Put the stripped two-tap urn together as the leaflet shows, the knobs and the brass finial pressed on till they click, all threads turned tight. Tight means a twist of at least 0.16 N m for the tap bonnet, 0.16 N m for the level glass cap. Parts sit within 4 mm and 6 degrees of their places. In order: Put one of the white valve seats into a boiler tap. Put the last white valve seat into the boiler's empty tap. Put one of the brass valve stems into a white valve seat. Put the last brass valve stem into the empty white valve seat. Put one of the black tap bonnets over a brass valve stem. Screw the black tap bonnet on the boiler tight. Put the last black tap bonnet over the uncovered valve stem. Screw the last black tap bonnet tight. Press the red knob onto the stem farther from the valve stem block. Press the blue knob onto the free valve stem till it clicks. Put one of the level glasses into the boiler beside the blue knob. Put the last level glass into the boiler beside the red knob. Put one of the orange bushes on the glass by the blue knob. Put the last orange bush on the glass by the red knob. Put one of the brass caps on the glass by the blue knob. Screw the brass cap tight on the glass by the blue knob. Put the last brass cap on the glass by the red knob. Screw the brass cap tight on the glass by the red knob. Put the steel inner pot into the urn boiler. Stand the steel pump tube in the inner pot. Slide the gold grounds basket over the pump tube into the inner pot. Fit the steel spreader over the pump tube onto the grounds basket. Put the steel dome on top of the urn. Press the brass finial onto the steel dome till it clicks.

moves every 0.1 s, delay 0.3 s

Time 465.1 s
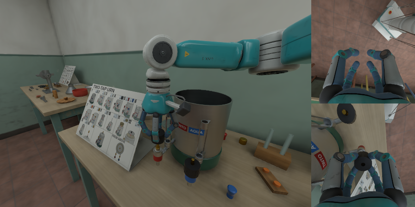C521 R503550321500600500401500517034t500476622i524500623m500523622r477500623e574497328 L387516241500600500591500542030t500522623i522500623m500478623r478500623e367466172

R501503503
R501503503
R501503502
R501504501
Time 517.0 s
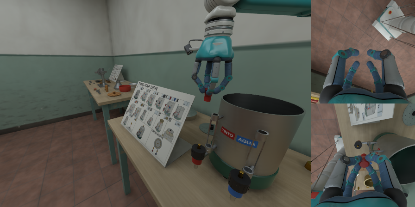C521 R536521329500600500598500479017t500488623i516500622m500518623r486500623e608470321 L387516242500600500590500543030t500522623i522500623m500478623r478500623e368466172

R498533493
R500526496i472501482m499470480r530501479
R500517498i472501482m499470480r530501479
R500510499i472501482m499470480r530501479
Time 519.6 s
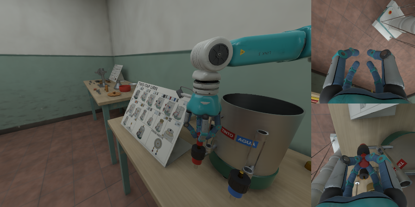C521 R533551323504600499598496480017t500488623i516500622m500518623r486500623e602488323 L387516242500600500590500543030t500522623i522500623m500478623r478500623e368466172

R500502499i472502481m498470480r530502479
R500502499i472502481m498470480r530502479
R500502499i472502481m498470480r530502479
R501502500i472502481m498470480r530502479
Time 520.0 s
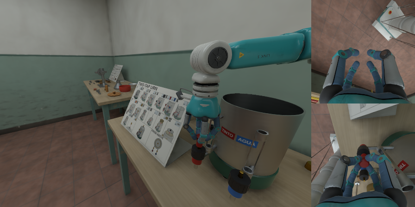C521 R533553323504600499598496480017t500488623i516500622m500518623r486500623e602489323 L387516242500600500590500543030t500522623i522500623m500478623r478500623e368466172

R501502500i472502481m498469480r530502479
Ri472502481m498469479r530502478
R500500499i472502481m498470480r530502479
Ri472502481m498470480r530502479
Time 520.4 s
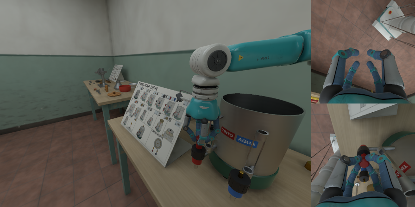C521 R533554323504600499598496480017t500488623i516500622m500518623r486500623e602490323 L387516242500600500590500543030t500522623i522500623m500478623r478500623e368466172

Ri472502481m498470480r530502479
R501499500t499524484i467502476m498465474r535502473
Rt499524484i467502476m498465474r535502473
Ri467502476m498465474r534502473
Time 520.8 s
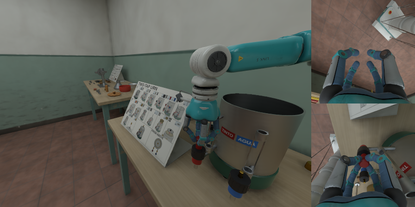C521 R533555323504600499598496480017t500488623i516500622m500518623r486500623e602490323 L387516242500600500590500543030t500522623i522500623m500478623r478500623e368466172

Rt499523484i467502476m498465474r534502473
Rt499523484i467502476m498465474r534502473
Rt499523484i467502476m498465474r534502473
R500500499t499519488i472502481m498469479r530502479
R500503499t499519488i472502481m498469479r530502479
R501504499t499521487i471502480m498468478r531502477
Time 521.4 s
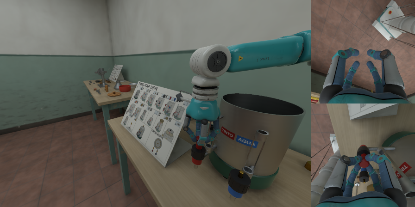C521 R533554323504600499598496480017t500488623i516500622m500518623r486500623e602490323 L387516242500600500590500543030t500522623i522500623m500478623r478500623e368466172

R501505500t499523484i467502476m498465474r534502473
R501506500t499526481i465502471m498462469r537502468
Rt499527480i464502469m498461467r538502466
R501506499i464502470m498461468r538502467
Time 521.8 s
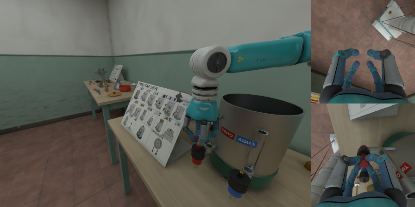C521 R532555323503600500598497480016t500488623i516500622m500517622r486500623e602490323 L387516242500600500590500543030t500522623i522500623m500478623r478500623e368466173

Rt499526481i464502471m498462469r538502467
R502506499t499526481i464502471m498462469r538502467
Rt499526481i464502471m498462469r538502467
Rt499526481i464502471m498462469r538502467
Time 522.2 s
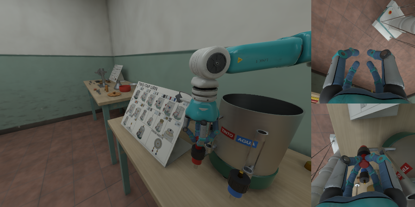C521 R532555323503600500598497480016t500488622i515500622m500517622r486500622e602491324 L387516242500600500590500543030t500522623i522500623m500478623r478500623e368466173

Rt499526481i464502471m498462469r538502467
Rt499526481i464502471m498462469r538502467
R500499500500500500500t499526481i464502471m498462469r538502467
Rt499526481i464502471m498462469r538502467
Ri464502470m498462468r538502466
Ri464502470m498462468r538502466
R500499500i464502470m498462468r538502466
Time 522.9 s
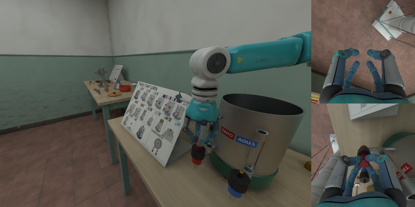C521 R532555323503600500598496480016t500488622i515500622m500517622r486500622e602490324 L387516242500600500590500543030t500522623i522500623m500478623r478500623e368466173

Rt499526481i464502471m498462469r538502467
Ri464502470m498462468r538502466
Ri464502470m498462468r538502466
Ri464502470m498462468r538502466
Rt500516491i477501487m498475486r525501485
Rt500502499i497500499m500497499r503500499
Rt500499500i501500500m500501500r499500500
Rt500498500i502500500m500502500r498500500
Rt500497499i503500499m500503499r497500499
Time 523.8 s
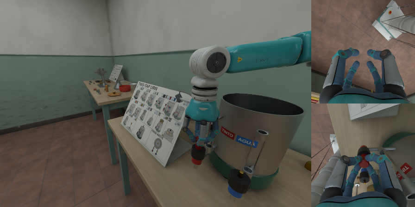C521 R532555323503600500598497480017t500488623i516500622m500518622r486500623e602490323 L387516242500600500590500543030t500522623i522500623m500478623r478500623e368466172

Rt500491500i507500500m500506500r493500500
R501499499t500491500m500507500r492500500
Ri504500501m500504501r494500501
Rm500500501r497500500
hold
